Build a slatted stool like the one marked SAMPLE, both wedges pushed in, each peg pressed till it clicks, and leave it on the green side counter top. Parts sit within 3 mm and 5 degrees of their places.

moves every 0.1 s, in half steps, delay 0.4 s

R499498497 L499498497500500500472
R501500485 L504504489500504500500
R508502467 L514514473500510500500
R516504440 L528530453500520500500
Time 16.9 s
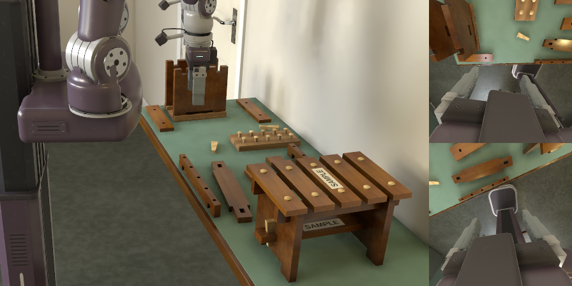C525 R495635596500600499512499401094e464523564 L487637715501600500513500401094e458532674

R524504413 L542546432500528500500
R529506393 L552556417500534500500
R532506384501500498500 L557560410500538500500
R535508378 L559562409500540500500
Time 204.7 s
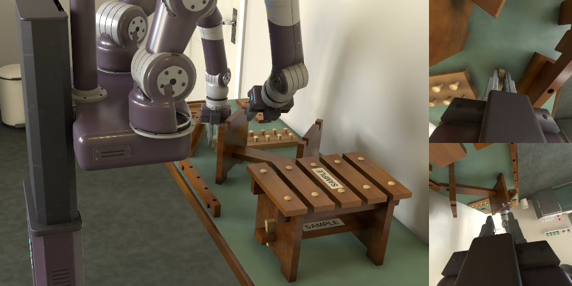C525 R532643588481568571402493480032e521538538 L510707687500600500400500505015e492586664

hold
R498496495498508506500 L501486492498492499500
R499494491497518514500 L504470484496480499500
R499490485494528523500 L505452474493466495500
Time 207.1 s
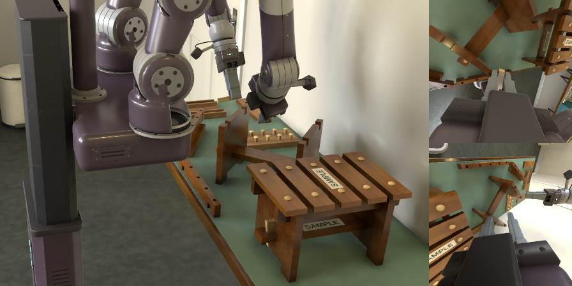C525 R532636576494568573459432560032e517530529 L523650639527587459519454413015e482540641

L520494411464452521500
L519496413464452521500e526508471
L518496417464454521500e526510471
L515496426469462520500e523512472
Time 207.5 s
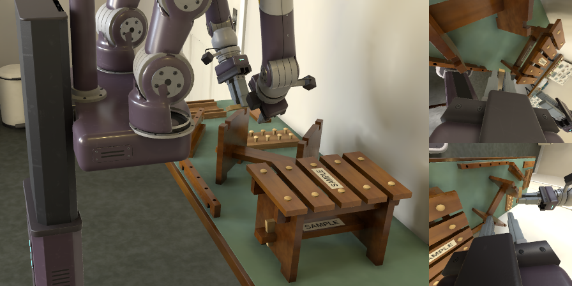C525 R532636576494568573459432560032e517530529 L528650620533580450554441440015e485540635

L512496438473470516500e518510475
R496498499 L510496457481478512500e515510482
L506496472486486508500e511508489
L501498485492492504500e507504494
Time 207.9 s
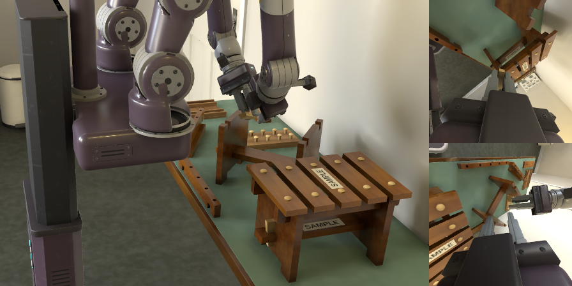C525 R532636576494568573459432560032e517530529 L533649602538573443578442478015e490541628

Le503504499
hold
hold
L498498499
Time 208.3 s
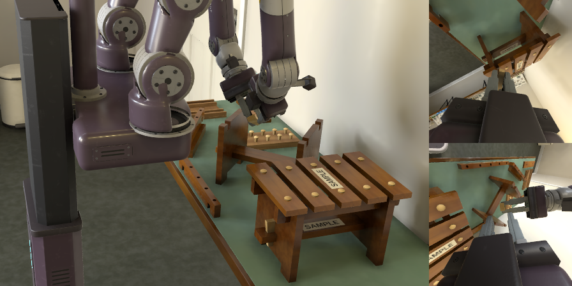C525 R532636576494568573459432560032e517529529 L535649594541568439585447497015e493543624

hold
hold
R497498501
L497498501
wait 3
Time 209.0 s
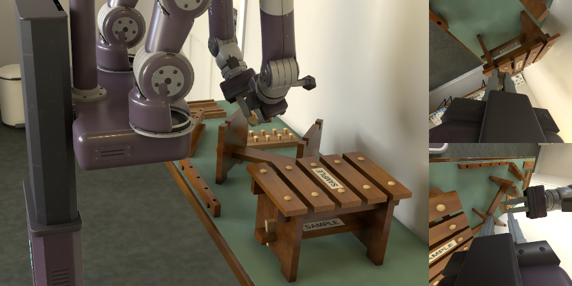C525 R532635576494568573459432560032e517530529 L535649593541568439585447498015e493543624

L498500499 B503500500
B512498500
B525495500
B538493500
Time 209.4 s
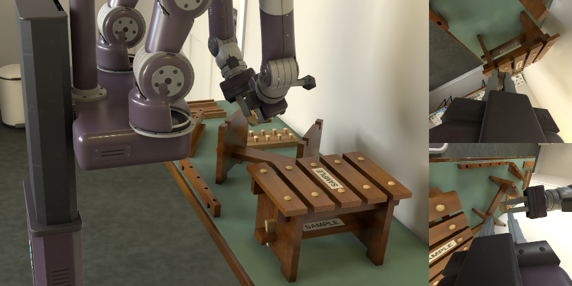C525 R532635576494568573459432560032e517529529 L535649594541568439585447498015e493543624

R512504502499500502500 B548492499
B555491499
R502500501 B558490499
B557489500
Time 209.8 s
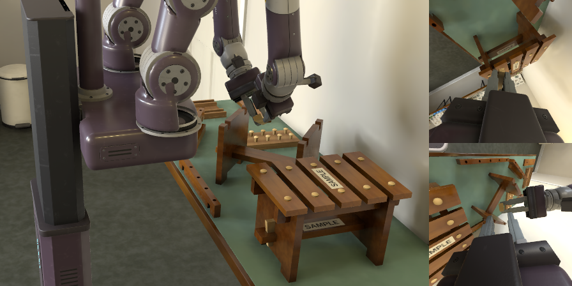C525 R538635577494568573458432560032e522529530 L540648595542568439584446498015e499543625

B553490500
B546492499
B537494499
B524496500
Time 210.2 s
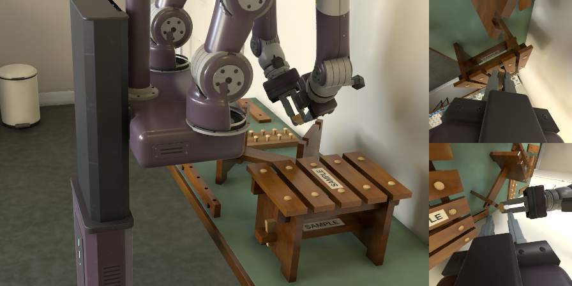C525 R563636581494568573459432561032e545529534 L566649599541568439585447498015e521543628

B511498500
hold
hold
hold
